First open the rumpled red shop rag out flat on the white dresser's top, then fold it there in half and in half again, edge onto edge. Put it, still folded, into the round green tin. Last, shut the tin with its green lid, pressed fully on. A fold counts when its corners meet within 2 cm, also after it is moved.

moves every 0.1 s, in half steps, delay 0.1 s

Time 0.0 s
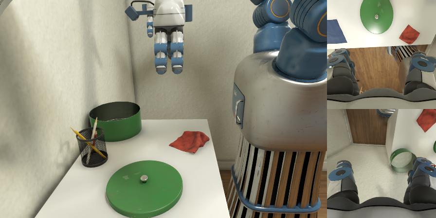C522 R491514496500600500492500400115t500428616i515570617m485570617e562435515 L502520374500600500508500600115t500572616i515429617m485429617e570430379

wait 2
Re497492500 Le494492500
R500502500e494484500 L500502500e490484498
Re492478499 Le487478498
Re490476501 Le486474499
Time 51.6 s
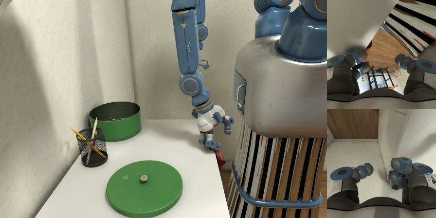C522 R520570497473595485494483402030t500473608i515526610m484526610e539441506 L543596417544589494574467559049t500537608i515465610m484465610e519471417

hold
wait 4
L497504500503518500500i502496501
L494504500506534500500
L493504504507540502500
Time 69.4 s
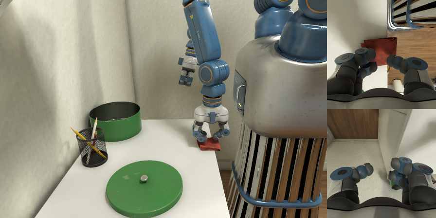C522 R520570497473595485494483402030t500473608i515526610m484526610e539441506 L534594418499600500600501491018t500521608i515481609m485481609e526465438

hold
hold
hold
L504502499500500506500t500503500i500497500m500497500
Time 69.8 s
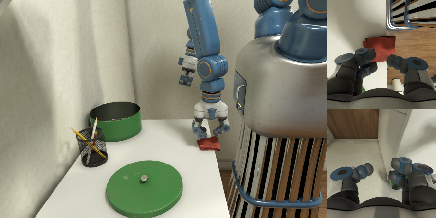C522 R520570497473595485494483402030t500473608i515526610m484526610e539441506 L533591418500600500600500491018t500521608i515481609m485481609e526462436

L507502499499500511500t500508500i500491500m500491500
L508500501500500516500t500514500i500487500m500487500
L508500501502500520500t500518503i500483503m500483503
L510502499503498521500t500516505i500483505m500483505
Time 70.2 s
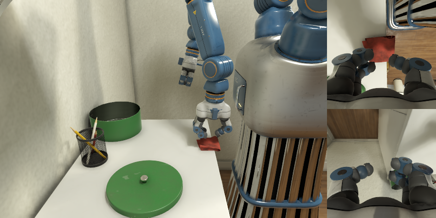C522 R520570497473595485494483402030t500473608i515526610m484526610e539441506 L535592418493600500599507491029t500527608i515475609m485475609e528465444

L511502498501498523500e518546551
L511504498501500526500e518554551
L510506499501500526500m500497501e517558544
L508510501503500524500
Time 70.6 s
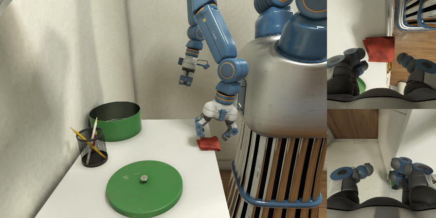C522 R520570497473595485494483402030t500473608i515526610m484526610e539441506 L537592418478597502597522492058t500541612i515461614m485460614e532475455

L510516499503500524500
L507520499501500523500
L506520500500500521500
L506520500502500520500
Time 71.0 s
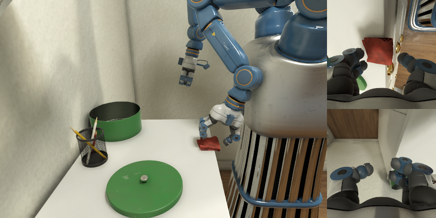C522 R520570497473595485494483402030t500473608i515526610m484526610e539441506 L539596418458591503590542493061t500543613i515459614m485459614e534489460

L504520499502500517500
L502518499502500517500
L496516501502500514500
L490510501501500510500
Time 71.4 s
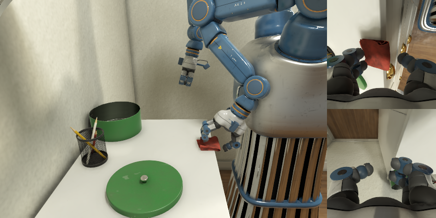C522 R520570497473595485494483402030t500473608i515526610m484526610e539441506 L539600418447585504585553493061t500543613i515459614m485459614e536502461

L487506501
L487502501
L487498501e502492506
L487498501e502492506
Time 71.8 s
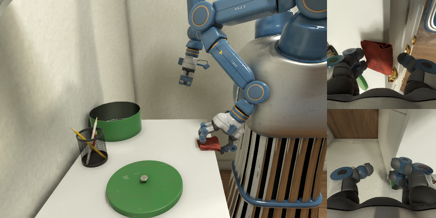C522 R520570497473595485494483402030t500473608i515526610m484526610e539441506 L537602418442581505581558494061t500543613i515459614m485459614e536504461

L489498502
hold
hold
hold
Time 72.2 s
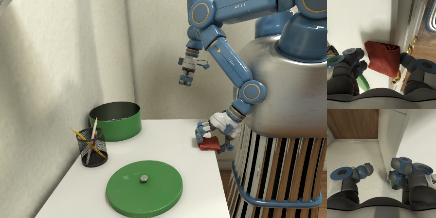C522 R520570497473595485494483402030t500473608i515526610m484526610e539441506 L534601418442581505581558494061t500543613i515459614m485459614e537502461

L497500500499500490500t500495497i500505497m500505497
L494498500498500480500
L493490501498500480500t500495497i500505497m500505497
L496484501498500483500t500496497i500504497m500504497
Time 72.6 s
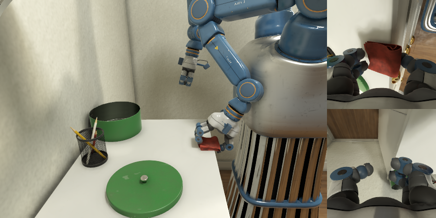C522 R520570497473595485494483402030t500473608i515526610m484526610e539441506 L534601418448585504585552493056t500540611i515461612m485462612e535498461

L498482501498500480500t500496498i500504498m500504498
L497484500500500479500t500496498i500504498m500504498
L494490500498500480500t500496499i500505499m500505499
L493492498497500481500t500495500m500505500
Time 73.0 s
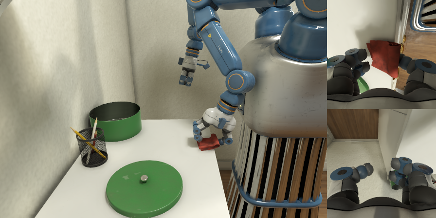C522 R520570497473595485494483402030t500473608i515526610m484526610e539441506 L533598418461592503592539493047t500536608i515466610m485466610e532486458

L494496500498500483500t500495500i500505500m500505500
L496498501501500486500t500495500i500505500m500505500e492474485
L500500500501500489500t500495500i500505500m500505500
L502502499498500491500t500495500i500505500m500505500
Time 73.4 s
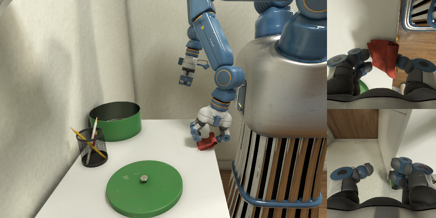C522 R520570497473595485494483402030t500473608i515526610m484526610e539441506 L531597418473596502596527492037t500531608i515470609m485471609e530478454

L503502500t500495500i500505500m500505500
L506502500t500495500i500505500m500505500
L508502501502500499500t500495500i500505500m500505500
L507500499t500495500i500505500m500505500
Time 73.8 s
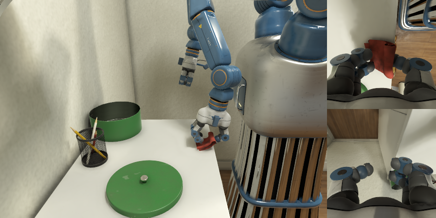C522 R520570497473595485494483402030t500473608i515526610m484526610e539441506 L532597418477597501597523492027t500525608i515475610m485476610e530477453

L507500499t500495500i500505500m500505500
L507502499t500495500i500505500m500505500
L506502500t500495500i500505500m500505500
L506500500t500495500i500505500m500506500
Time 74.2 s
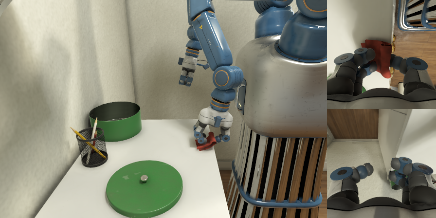C522 R520570497473595485494483402030t500473608i515526610m484526610e539441506 L533598418478597502597522492017t500520608i515480610m485481610e530478453

L506500500t500495500i500506500m500506500
Lt500495500i500506501m500507502
L503500500t500495500i500507502m500507502
Lt500494500i500507501m500507501
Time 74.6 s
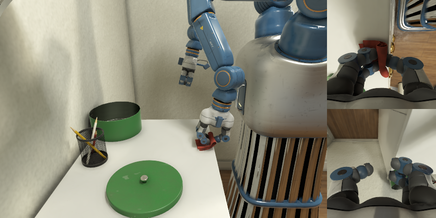C522 R520570497473595485494483402030t500473608i515526610m484526610e539441506 L534598418478597502597522492006t500515608i515486610m485487610e530479453

Lt500494500i500506500m500506499
Lt500494499i500505498m500505498
Lt500494499i500504498m500505497
Lt500499499i500504498
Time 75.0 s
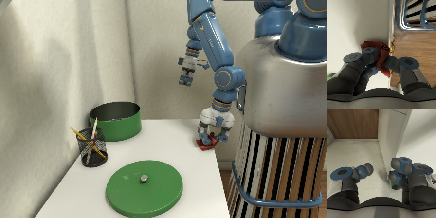C522 R520570497473595485494483402030t500473608i515526610m484526610e539441506 L535598418478597502597522492000t500510609i515491612m485492612e530479453

Lm500501499
Lt500497497i500502499m500503498
Lt500494496i500503498m500504497
Lt500493495i500504497m500505496
L500496500
L497472500
L490448501500500503500
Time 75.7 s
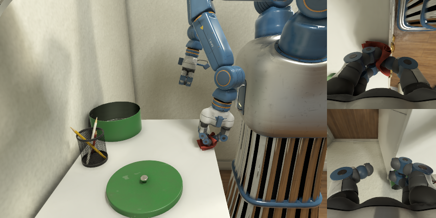C522 R520570497473595485494483402030t500473608i515526610m484526610e539441506 L534597418478597502597522492000t500508609i516492612m484492612e530478453

L483434502m501505497
L474430507500500503500
L454436517500500506500e526416488
L433446524500500506500e526426485
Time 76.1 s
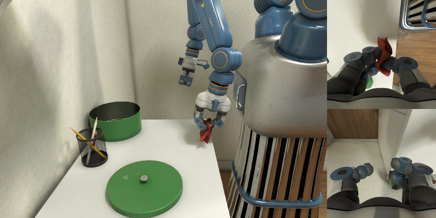C522 R520570497473595485494483402030t500473608i515526610m484526610e539441506 L529583419475597502597525492000t500508608i516492612m484492612e533462450

L419454532501500507500e521436479
L410458534501500507500e516448476
L408462535501500507500
L407462536499500508500
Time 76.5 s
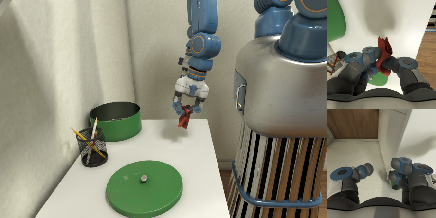C522 R520570497473595485494483402030t500473608i515526610m484526610e539441506 L511572426470595503595530492000t500508608i516492612m484492612e537448446

L407464536499500508500
L406468535501500507500
L406474535501500507500
L403480535
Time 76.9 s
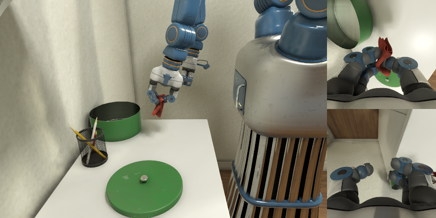C522 R520570497473595485494483402030t500473608i515526610m484526610e539441506 L490565435465594503593535492000t500508608i516492612m484492612e537442439

L400488535501500504500
L400496535
L401502533
L400506532
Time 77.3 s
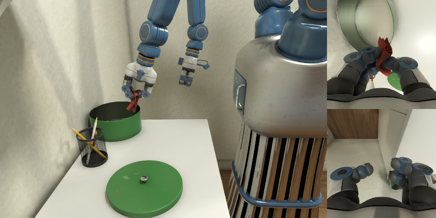C522 R520570497473595485494483402030t500473608i515526610m484526610e539441506 L468563443463593503593537493000t500508608i516492612m484492612e531447430

L400506532
L406506532
L425504526
L446502518
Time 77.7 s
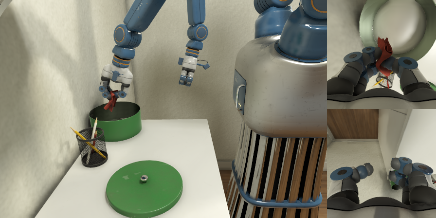C522 R520570497473595485494483402030t500473608i515526610m484526610e539441506 L447565450463593503593537493000t500508608i516492612m484492612e522463425

L471498509
hold
hold
L500500500
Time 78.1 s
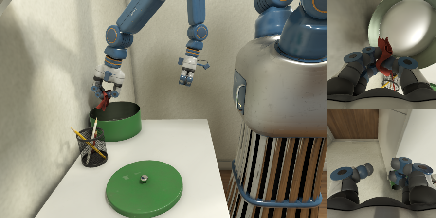C522 R520570497473595485494483402030t500473608i515526610m484526610e539441506 L441565452463593503593537493000t500508608i516492612m484492612e520471425

L500500500
hold
L500506500
L494528500
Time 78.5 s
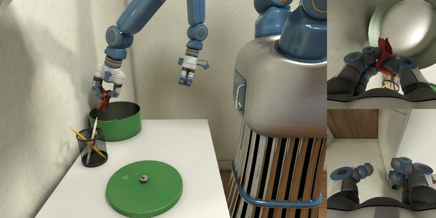C522 R520570497473595485494483402030t500473608i515526610m484526610e539441506 L441565452463593503592537493000t500508608i516492612m484492612e520471425

L490550501
L490560501
L491560502
L497560500
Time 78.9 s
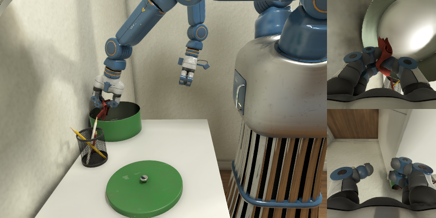C522 R520570497473595485494483402030t500473608i515526610m484526610e539441506 L439577452463593503593537492000t500508608i516492612m484492612e519481426

L503558500
L507550499
L514542498
L521528497500500503500
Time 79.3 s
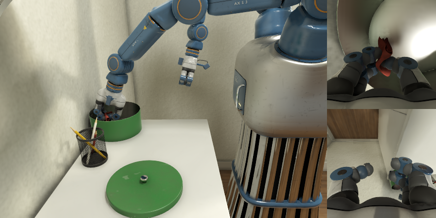C522 R520570497473595485494483402030t500473608i515526610m484526610e539441506 L440589452463593503592537493000t500508608i516492612m484492612e519492427

L526518499
L523516499500500503500
L523520499
L520520498500500503500
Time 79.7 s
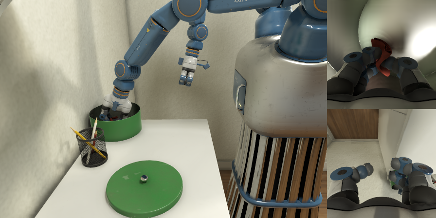C522 R520570497473595485494483402030t500473608i515526610m484526610e539441506 L445594451461592503592539492000t500508608i516492612m484492612e519491429

L516516500
L511508501501500502500
L504502499
hold
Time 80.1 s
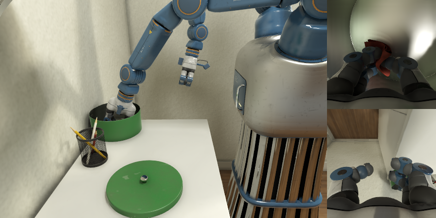C522 R520570497473595485494483402030t500473608i515526610m484526610e539441506 L448597451460591503591540493000t500508608i516492612m484492612e520491431

hold
L500498500t500495496i499503498m501504497
L500496500t500502498i499496498m501497498
L500494500t500513500i499488500m501488499
L503494500t500519501i499483498m501486497
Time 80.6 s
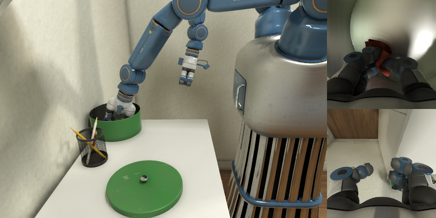C522 R520570497473595485494483402030t500473608i515526610m484526610e539441506 L447596451460591503591540493000t500508608i516491611m484492612e520491431

L501494502t500517501i499486500m501484499
L500494500i500489499
hold
L500492500
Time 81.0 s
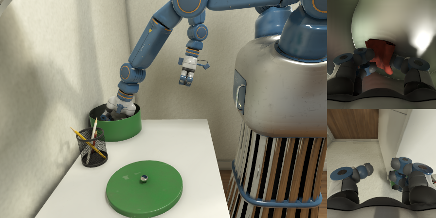C522 R520570497473595485494483402030t500473608i515526610m484526610e539441506 L448596451460591503591540493022t500524609i515479610m485479609e520489431

L498472501t500501499i500498500
L497452500499500498500
L497438500e501448486
L498432501500500497500
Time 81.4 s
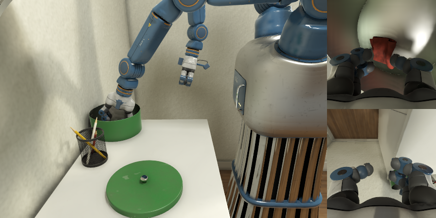C522 R520570497473595485494483402030t500473608i515526610m484526610e539441506 L447590451460592503591540493030t500527608i516474610m485474610e520484431

L497430500500500497500
L497432500500500497500
L497444500500500497500
L497458500
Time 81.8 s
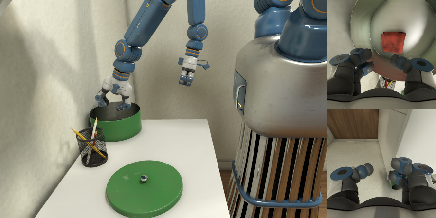C522 R520570497473595485494483402030t500473608i515526610m484526610e539441506 L446575451462592503592539492031t500527608i516474610m485474610e520472427

L500478500499500498500
L500492500
hold
hold
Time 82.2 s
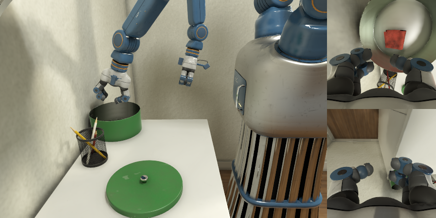C522 R520570497473595485494483402030t500473608i515526610m484526610e539441506 L446569451463593503592537492031t500527608i516474610m485474610e521469426

L528496486500500497500
L557492471
L576490457499500496500
L587490448499500493500
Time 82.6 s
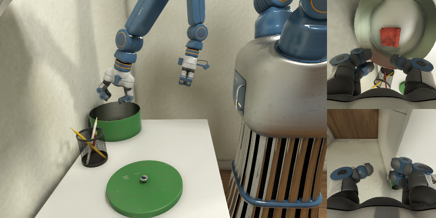C522 R520570497473595485494483402030t500473608i515526610m484526610e539441506 L452568448464593503593536492031t500527608i516474610m485474610e522463425

L586494438499500493500
L578500429500500494500
L565506416500500494500
L553512408499500493500
